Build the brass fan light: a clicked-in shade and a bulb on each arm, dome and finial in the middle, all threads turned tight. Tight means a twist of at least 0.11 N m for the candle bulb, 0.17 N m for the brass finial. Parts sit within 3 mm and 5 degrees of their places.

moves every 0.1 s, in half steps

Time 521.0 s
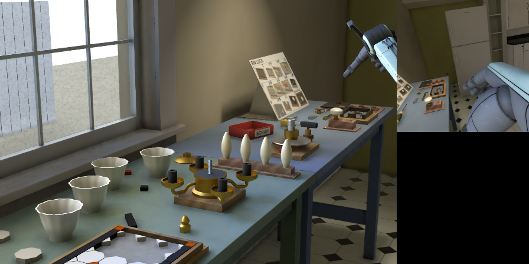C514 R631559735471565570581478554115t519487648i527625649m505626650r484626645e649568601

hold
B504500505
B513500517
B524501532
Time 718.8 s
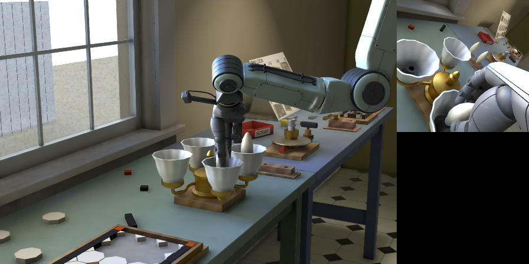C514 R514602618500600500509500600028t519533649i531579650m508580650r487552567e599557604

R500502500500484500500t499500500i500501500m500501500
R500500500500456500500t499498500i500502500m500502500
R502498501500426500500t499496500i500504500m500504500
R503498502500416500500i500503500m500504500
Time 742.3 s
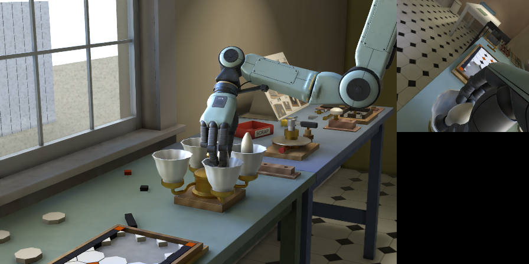C514 R515603619499600500473500404035t519529648i530583650m508584650r487548580e600557618

R498500499499410497500
R500498500501444498500
hold
R501500498501498498500
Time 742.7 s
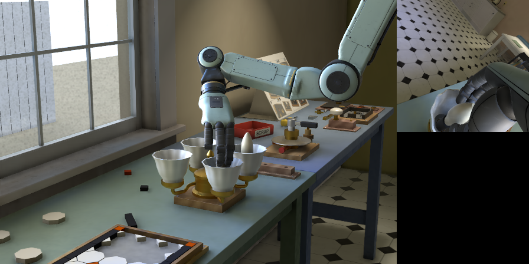C514 R514603619500600500507500400035t519529648i530583650m508584650r487548580e588553622

hold
R500500500i500499500m500498500
Rt500503501i500495500m500495500
R500500500500502500500m500495500
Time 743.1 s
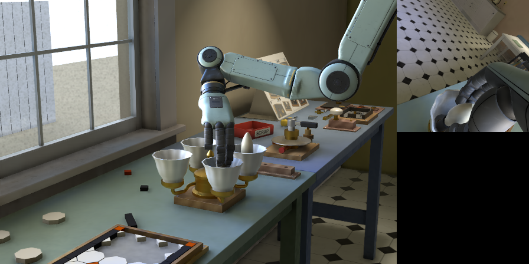C514 R514603619500600500507500400031t519530649i530580650m508581650r487548580e588553622

R501500498500504500500t500504500i500495500m500495500
R503500499500504500500t500501500i500499500m500499500
R502500501500508500500t501515496i499493498m499493497r500500498
R500500500500520500500t503530490i498487496m499487494r500500496
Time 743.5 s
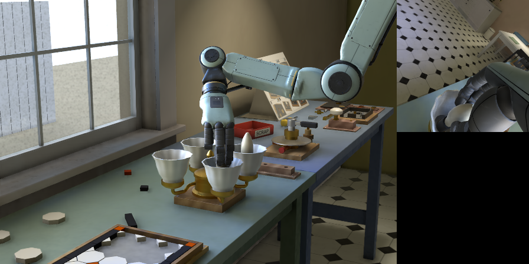C514 R515603619500600500501500400025t519534648i530577650m508578650r487548578e589554621

R500500500500554500500t504535487i498484495m499483493
R500500500500584500500t504532488r500500496
R501500498502594501500i498484495r500500497
R501500498502592501500t503527491i498486496m500485494r500500497
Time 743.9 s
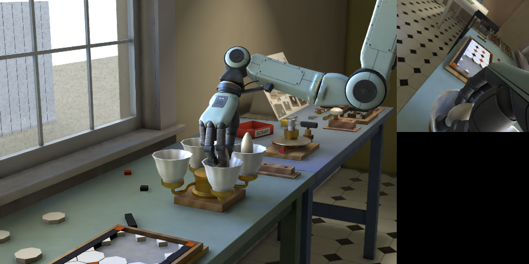C514 R515603619501600500443501418023t519535648i531577650m508578650r487549573e604558617

R501500498502584501500t503525492i498487496m500486495r500501497
R501500498502578501500t502522494i498489497m500488496r500501497
R503500499502574501500t502519494i499491497m500490496r500501497
R503500499502568501500t502517495m500491496r500501497
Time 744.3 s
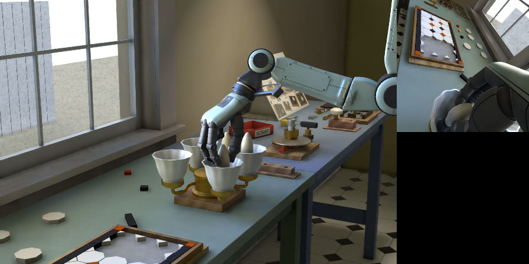C514 R515603619501600500407501463024t519535648i531577650m508579650r487550569e620560611

R500502500502562501500t502514496i499493498m500492497
R500500500502560501500i498492498m499490497r500502498
R501500498502558501500t502518495i498491497m499489496
R501500498500556500500i498490497
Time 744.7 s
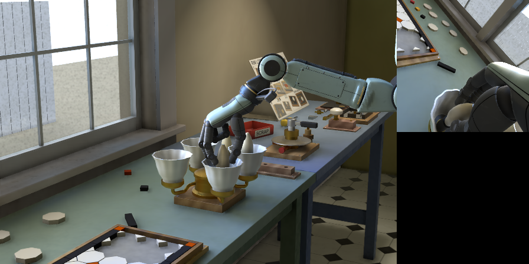C514 R515603619500600500400500507024t520535648i531577650m508578650r487552567e629560609

R502500501500554500500
R502500501500554500500
R501500498500556500500
R501500498501556498500
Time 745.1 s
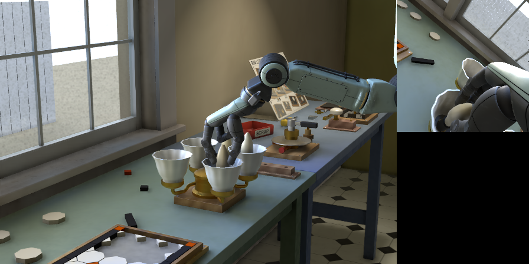C514 R515603618500600500412500547024t520535648i531577650m508578650r487552567e629560609

R502500501501558498500
R500500500501564498500
R501500498500568500500
R501500498500574500500
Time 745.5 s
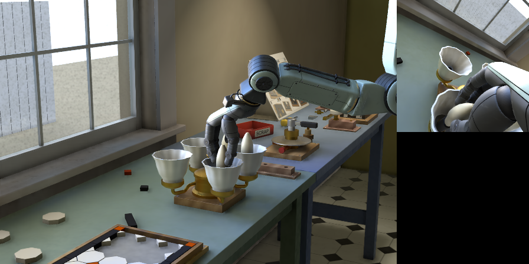C514 R515603618499600500445500584024t520535648i531577650m508578650r487552567e621560609

R500500500501580498500
R500502500501586498500
R501502498500590500500
R501500498498566499500
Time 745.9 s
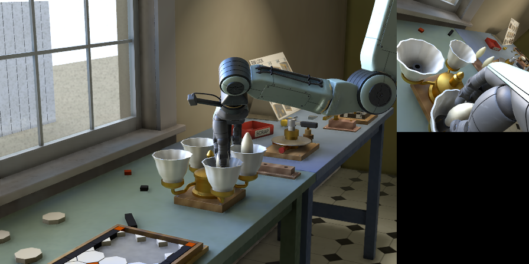C514 R514603618499600501506499600024t520535648i531577650m508578650r487552567e603558605

R500500500499528497500t500519494
hold
R503500499
Rt500517495i499491497m500490496
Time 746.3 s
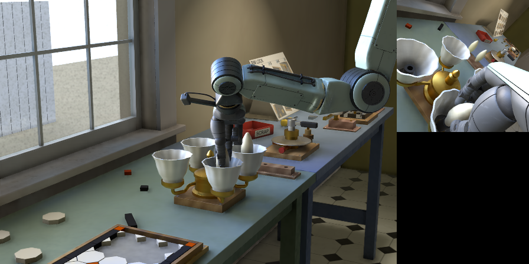C514 R514603618500600501512499599024t520535648i531577650m508578650r487552567e598557604

Rt500508498i499496499m500496498
R503500499500496500500t500499500i499500500m499500500
Ri500501500m500501500
hold
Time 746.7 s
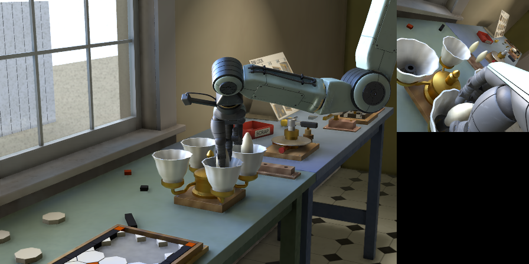C514 R515603618500600501511499599028t520533648i531579650m508579650r487552567e599557604

R501500498498494499500t499500500i500501500m500501500
R500500500500488500500t499498500i500501500m500502500
R500502500500464500500t500496500i500503500m500504500
R500500500500432500500i500504500
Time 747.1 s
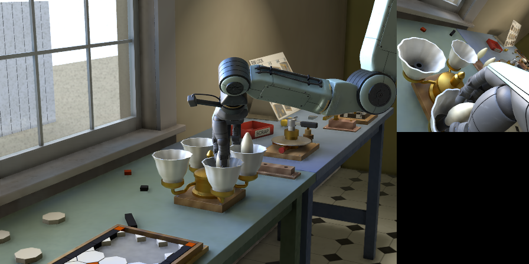C514 R514603618501600500490500600033t520530648i531582650m508583650r487552567e603558605

R502498501499416502500i500502500
R503498502499416502500r500498504
R502500501499420502500r500497507
R500500500499428502500r500498509
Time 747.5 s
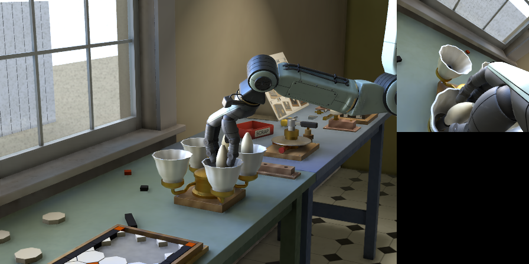C514 R515603618501600500435501576036t520529648i531583650m508584650r487549573e620560609

R500500500499432502500r500499507
R500498500501436503500r500499505
R500498500501440503500t499500500
R502500501499444502500
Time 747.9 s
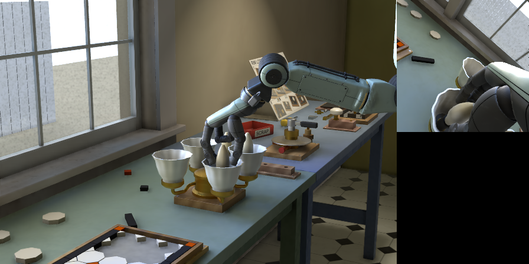C514 R515603618501600501407500538036t520529648i531583650m508584650r487548579e629560610

R499500502499446502500r500500501
R499500502499446502500
R499500502500446500500
R500500500500444500500
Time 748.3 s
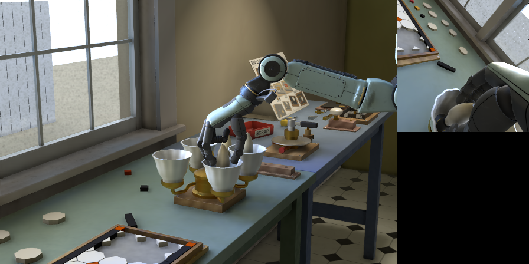C514 R515603619500600501400500497036t519529648i531583650m508584650r487548580e629560609

R500500500498444499500
R499498502498442499500
R499500502500436500500
R499500502500432500500
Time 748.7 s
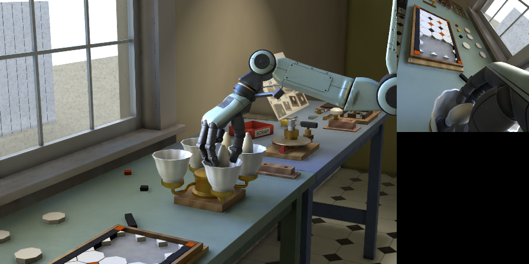C514 R515603619500600501412500452036t519529648i531583650m508584650r487548580e621560610

R499500502498426499500
R499500502498420499500
R499500502501414498500
R499500502501408498500
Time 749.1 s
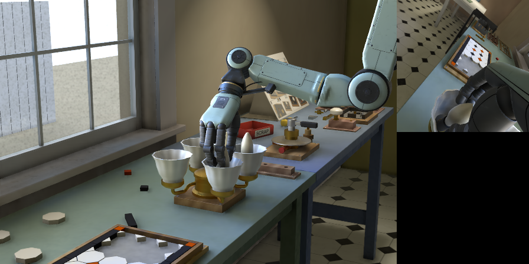C514 R515603619499600501457500410036t519529648i531583650m508584650r487548580e605558617

R499500502499406497500
R498500499499412497500
R498498499499444497500
hold
